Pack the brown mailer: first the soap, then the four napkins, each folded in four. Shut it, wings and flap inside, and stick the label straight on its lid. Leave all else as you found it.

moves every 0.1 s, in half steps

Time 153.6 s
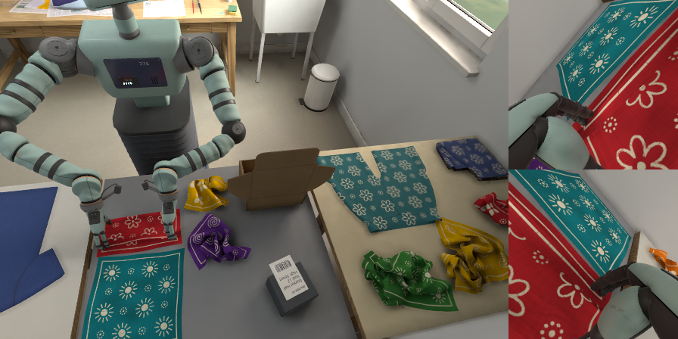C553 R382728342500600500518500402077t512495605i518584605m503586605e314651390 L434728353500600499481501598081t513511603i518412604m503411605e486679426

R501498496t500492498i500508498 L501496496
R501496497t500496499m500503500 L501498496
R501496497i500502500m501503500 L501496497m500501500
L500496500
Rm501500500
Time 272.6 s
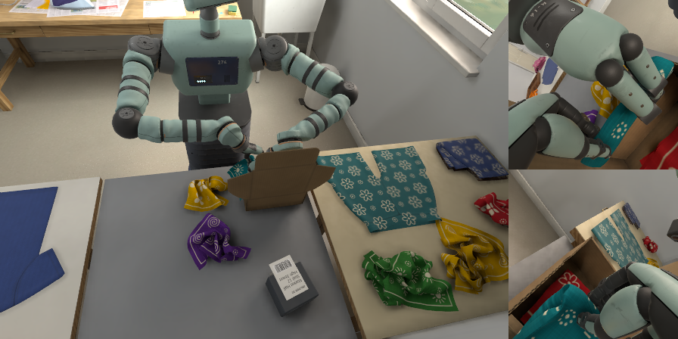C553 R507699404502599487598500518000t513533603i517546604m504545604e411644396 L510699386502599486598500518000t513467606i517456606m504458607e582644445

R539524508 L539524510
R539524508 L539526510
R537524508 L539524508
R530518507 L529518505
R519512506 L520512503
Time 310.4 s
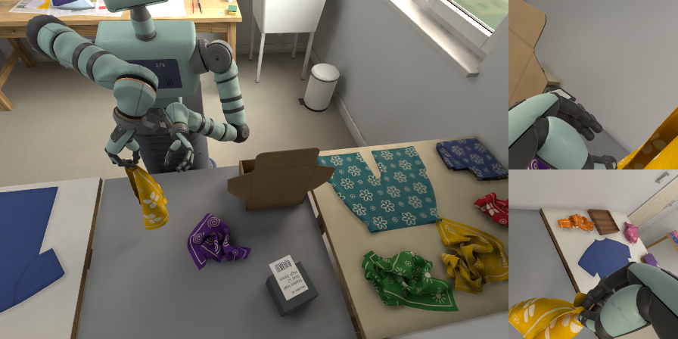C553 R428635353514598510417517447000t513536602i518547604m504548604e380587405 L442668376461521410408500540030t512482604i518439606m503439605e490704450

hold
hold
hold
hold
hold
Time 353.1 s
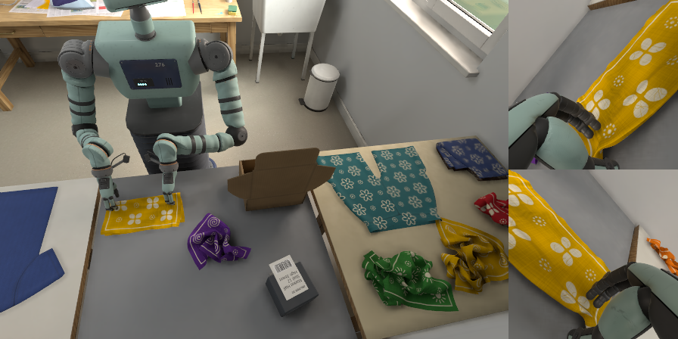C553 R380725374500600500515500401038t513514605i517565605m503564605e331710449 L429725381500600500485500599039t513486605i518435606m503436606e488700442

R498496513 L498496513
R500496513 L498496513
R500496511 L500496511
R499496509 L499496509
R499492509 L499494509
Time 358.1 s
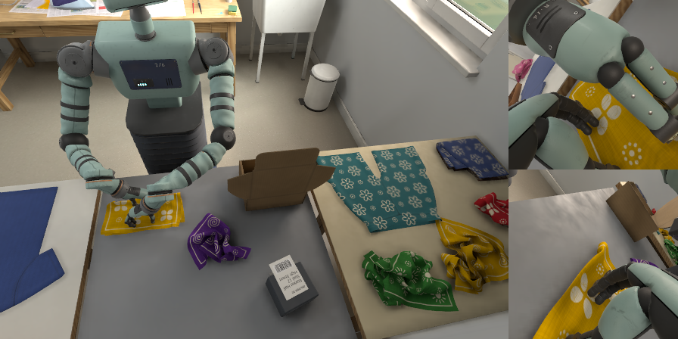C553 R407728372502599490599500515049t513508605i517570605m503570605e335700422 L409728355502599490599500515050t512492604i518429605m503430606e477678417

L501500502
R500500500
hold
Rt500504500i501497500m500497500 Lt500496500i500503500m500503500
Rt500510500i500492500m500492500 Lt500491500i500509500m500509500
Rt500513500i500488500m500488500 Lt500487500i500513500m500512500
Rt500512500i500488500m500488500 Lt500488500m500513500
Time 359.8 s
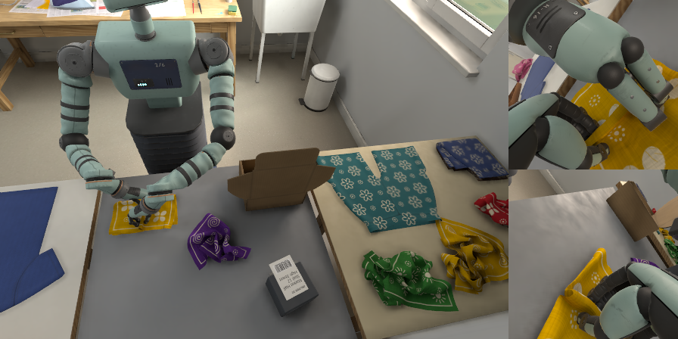C553 R407728372502599490599500515004t513533602i517549604m503551604e335700422 L409728355502599490599500515002t513467603i518452603m503452604e477678417

Rt500502500m500499500 Li500500501
Ri500498500m500498500 Lt500499500
R501496502t500502500 L501496502t500497499i500502500m500502500
R501494502t500502500i500498500 L501494502t500496499
R501494502t500503500i500497500m500498500 Lt500497500
Lt500499500
Rt500503499i500497499m500498500 Li500500501
R501496502t500502500 Lt500501500
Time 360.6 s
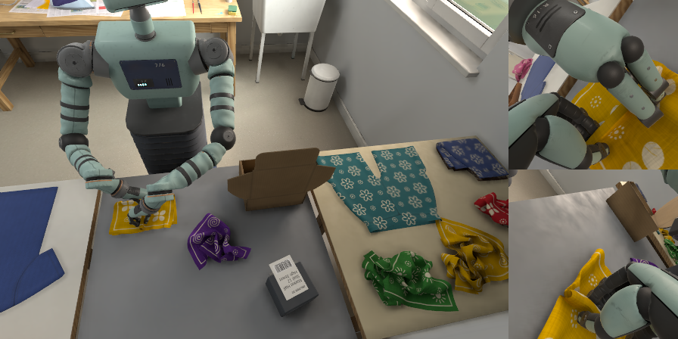C553 R407727372502599490599500515001t513534603i517547604m503548605e335700422 L409728355502599490599500515001t513467603i518453605m503454605e477678417

hold
Rt500504499i500497499m500498499 Lt500496499i500503499m500503500
Rt500505498 Lt500494498i500504498m500503499
Ri500496499m500497499
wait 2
R501488502 L501488504
R501478504 L501478504
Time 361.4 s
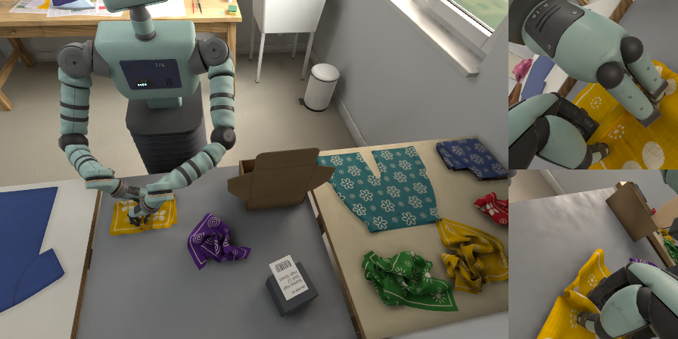C553 R407727372502599490599500515000t513534603i518547604m503547604e335700421 L409727355502599490599500515000t513467603i518454604m503455605e478678417

R499468504 L501466504
R499460504 L500458506
R499456504e498488484 L500456506
R500456506 L499458504
R501464504 L501464504
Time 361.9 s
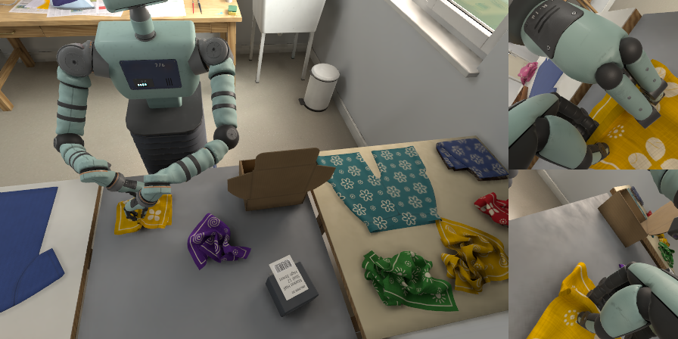C553 R406717373502599489599500515000t513534603i518547604m503547604e333697418 L409717356502599489599500515000t513467603i518454604m503455605e480674415

R501476504 L501474504
R501486502 L501486504
hold
hold
hold
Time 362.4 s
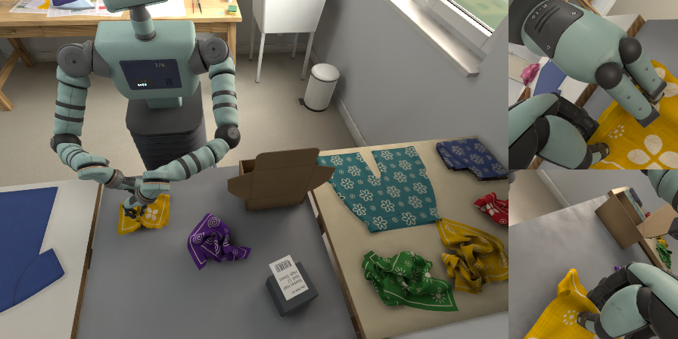C553 R406714373502599490599500515000t513534603i518547604m503547604e332695416 L409714356502599490599500515000t513467603i518454604m503455605e481673414

R501484504 L501482502
R499468504 L501466504
R500452506497498499500 L502452506498500501500
R503442508 L503444508496498499500
R504442511498498501500e500476475 L502442512
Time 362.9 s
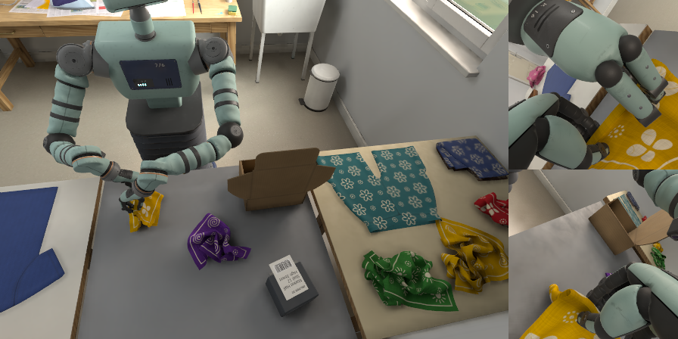C553 R407703374502599488599500516000t513534603i518547604m503547604e330691412 L409703357502599487599500516000t513467603i518454604m503455605e484669413

R505444513496498501500 L505444513497498499500
R505448515497498499500 L505450515498498501500
R506454517497498499500 L508454516498498501500
R511458519 L512458521
R517460524 L517460526
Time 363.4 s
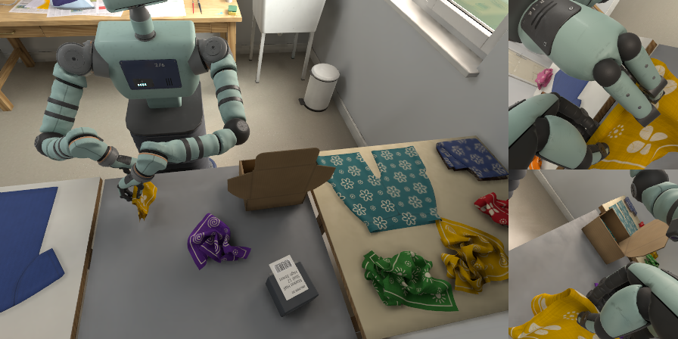C553 R409691378502599486598500517000t513534603i518547604m503547604e330685406 L411691361503599486598500518000t513467603i518454604m503455605e489663412

R523462530 L523462530
R530464536e521486482 L530464536
R536468542e528490482 L535468541
R539472544e529488481 L538472542
R534478537 L532478537
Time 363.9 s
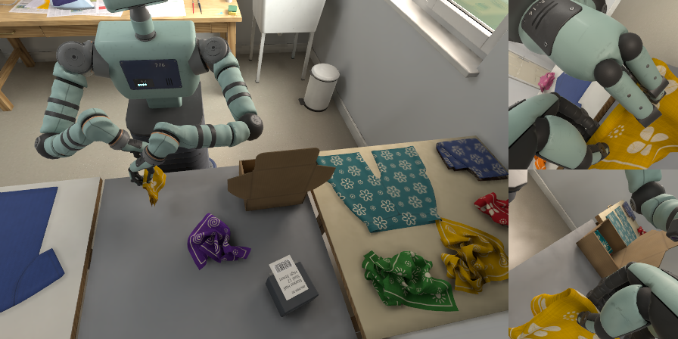C553 R417683388502599486599500517000t513534603i518547604m503547604e335680400 L420683371502599486598500518000t513467603i518454604m503455605e500660415

R524486527 L523486530
R512492517 L512492517
hold
hold
hold
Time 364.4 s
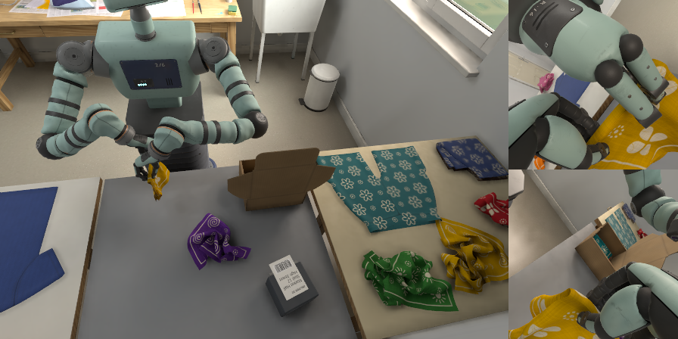C553 R420682391502599486598500517000t513534603i518547604m503547604e337679399 L422682374503599486598500518000t513467603i518454604m503455605e504659416

hold
hold
hold
B500505500
B499517499
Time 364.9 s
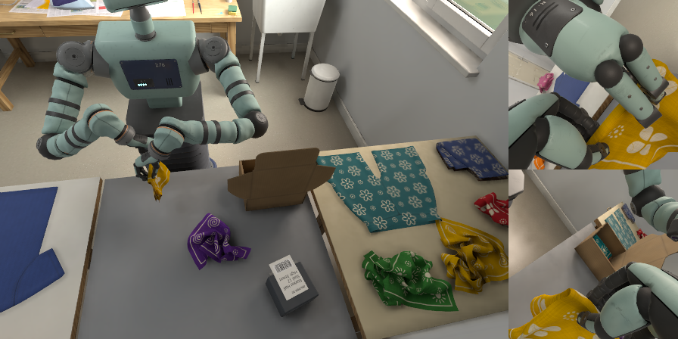C553 R420682391503599486598499517000t513534603i518547604m503547604e338679399 L423682374503599486598499518000t513467603i518454604m503455605e505659416

B499531499
B499543499
B499552499
B498558499
B498561499
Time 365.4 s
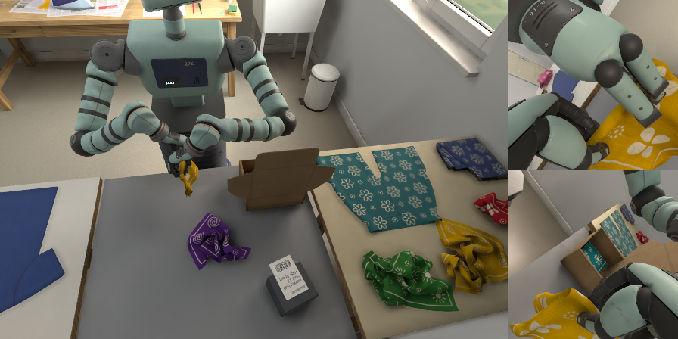C553 R448682396502599486599500517000t513534603i518547604m503547604e362679404 L450682379502599486599500517000t513467603i518454604m503455605e529659421

B498559498
B499554498
B499545499
B499535500
B499522500
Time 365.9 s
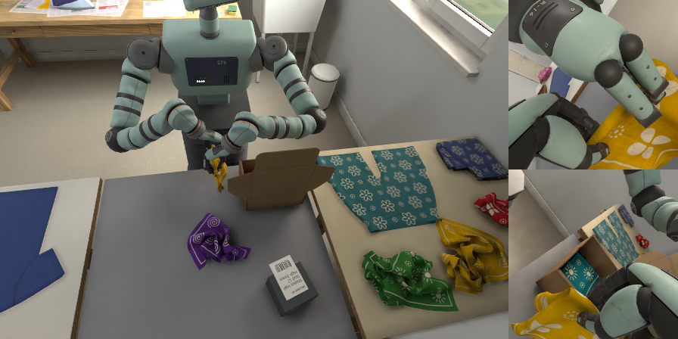C553 R472682401502599486599501516000t513534603i518547604m503547604e388679410 L475682384502599486599500517000t513467603i518454604m503455605e554659425

hold
hold
hold
hold
hold
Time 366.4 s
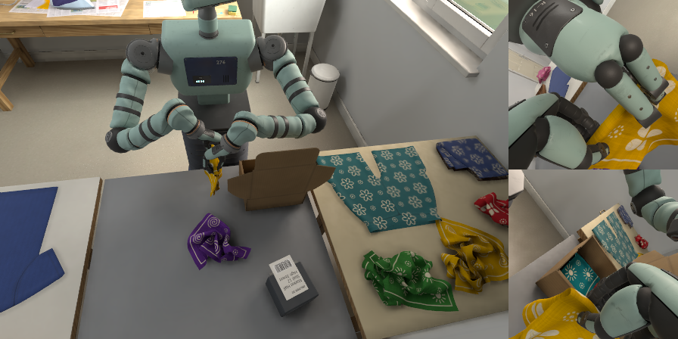C553 R471682401503599486599500516000t513534603i518547604m503547604e390679410 L473682384503599486599500517000t513467603i518454604m503455605e557659426

hold
hold
hold
hold
hold
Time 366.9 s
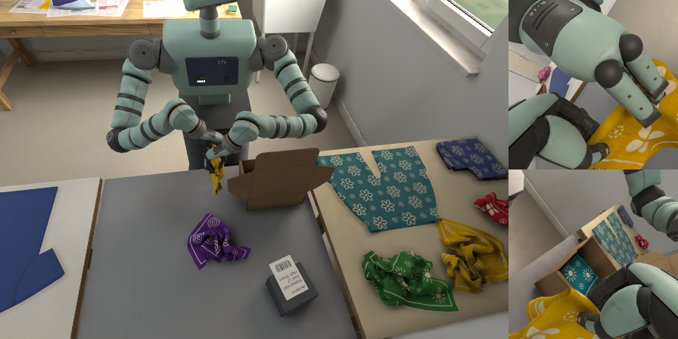C553 R472682401502599486599500516000t513534603i518547604m503547604e390679410 L474682384502599486599500517000t513467603i518454604m503455605e557659426

hold
R511498502 L511498502
R522502503 L522502503
R533506503 L535506503
R541508503500498500500 L543508502
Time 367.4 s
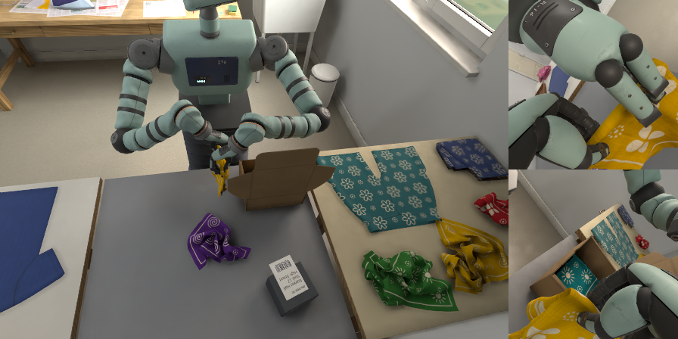C553 R477683401502599486599500517000t513534603i518547604m503547604e393679409 L480683384502599486599500517000t513467603i518454604m503455605e560660428

R544510504 L546510503500498500500
R544512506e542514504 L544512506
R542514506e541516509 L542516506
R539518508e537516510 L542518506
R539520508e536516511 L541520507
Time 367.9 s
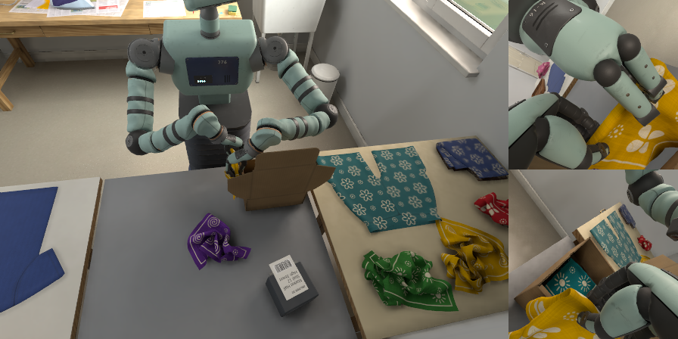C553 R489688402502599486598500517000t513534603i518547604m503547604e404682410 L492688385502599486598500518000t513467603i518454604m503455605e568662435

R539522510e536516513 L539522508
R539522510 L539522508
R539522508 L539524508
R539522508e525502504 L539524508
R539522508e520490495 L539522508
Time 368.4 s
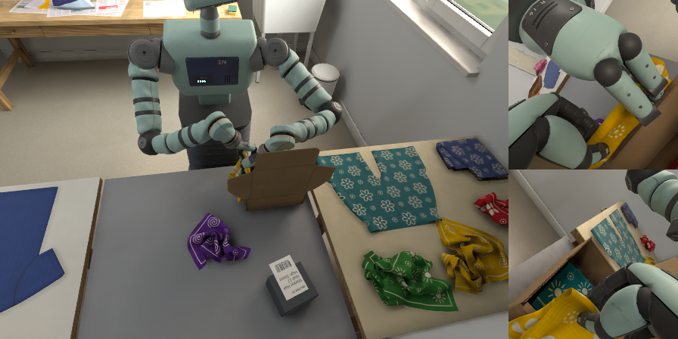C553 R501695404502599486599500517000t513534603i518547604m503547604e413685413 L503695386502599486598500518000t513467603i518454604m503455605e575666444

R537522508e516486492 L539522508
R537522508e518484490 L537522508
R537522508e519484489 L537522508
R536522506e520482491 L539522508
R538520506e523480492 L539522508
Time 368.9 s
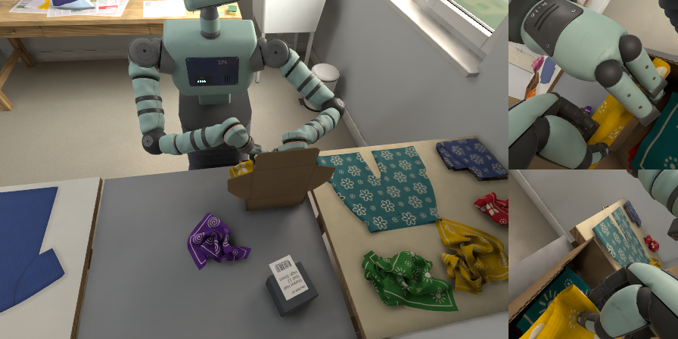C553 R512702405502599486599501517000t513534603i518547604m503547604e418680410 L514702388502599486598500518000t513467603i518454604m503455605e580668452

R537520508e525482493 L536522506
R528516507e521492499 L529516505
R518510504 L519510506
R510504503 L508504504
L501500502
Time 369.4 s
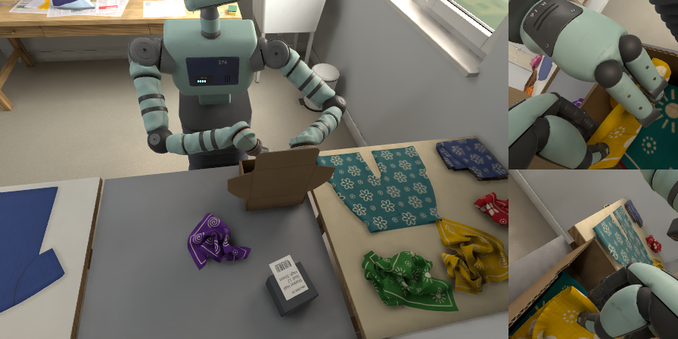C553 R518706406502599486599500517000t513534603i518547604m503547604e423678410 L520706389502599486598500518000t513467603i518454604m503455605e582669457

hold
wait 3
R496496501 L496496501
hold
hold
hold
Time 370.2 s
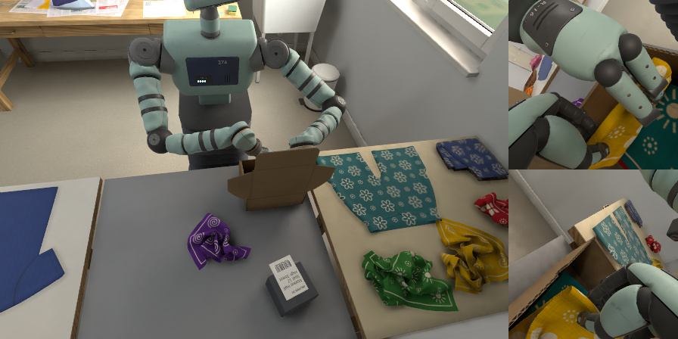C553 R518706406502599486599500517000t513534603i518547604m503547604e423678410 L520706389502599486598500518000t513467603i518454604m503455605e582669457

R503500503501498502500 L505500502501500502500
R512504504499498504500 L512504504499500504500
R521508505498500505500 L521508505499500504500
R525512506498500507500 L525512506498500507500
R528514507498500507500 L527514505498500507500
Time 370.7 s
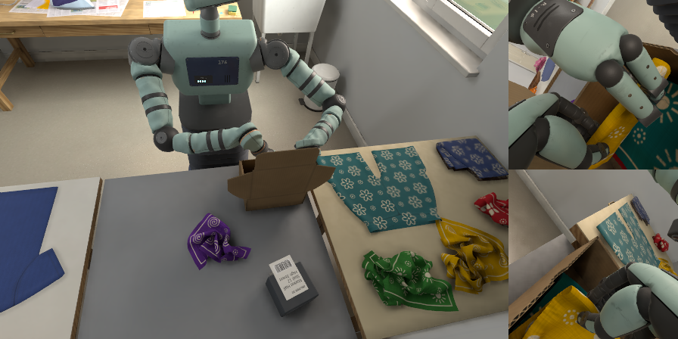C553 R523709407497599486598505518000t513534603i518547604m503547604e429676411 L525709390497599486598505518000t513467603i518454604m503455605e583671461

R528514507498500507500 L527516505498500507500
R525514506499500509500 L527516505499500509500
R525516506498500511500e542476506 L527516505498500511500
R528518507498500511500e546464503 L525518506498500513500
R525516506498500513500e546462505 L525518506498500513500
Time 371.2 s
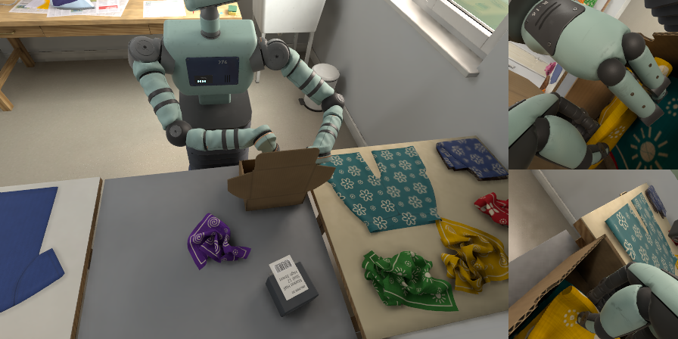C553 R530714408487598484597516518000t513534603i518547604m503547604e440671413 L533714391487598484597516517000t513467603i518454604m503455605e584674468

R518512504498500511500e538468506 L521514505498500511500
R512508504498500507500e528478507 L512510504498500507500
R505502502e517488505 L505502502
hold
hold
